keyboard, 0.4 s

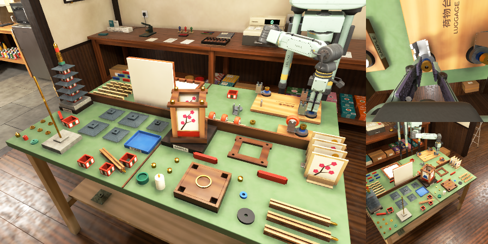R 575 569 927, 0 100 1, 57 0 82, 24. Base. Camera 642, -3 56 83, 100 5 0

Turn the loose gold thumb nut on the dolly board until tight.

> a1 q51 z15
